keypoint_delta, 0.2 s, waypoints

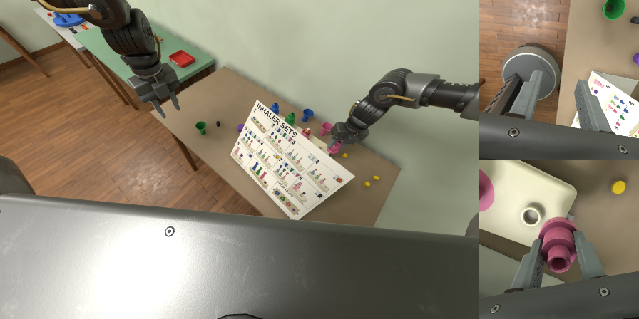R 413 578 377, 0 100 0, 100 0 -10, 35. L -222 370 377, 0 100 0, 77 0 64, 40. Camera 1541, 0 88 47, 100 0 0

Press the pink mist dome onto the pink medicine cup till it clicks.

R462471532510500500489500502 L500500500500500500500500500
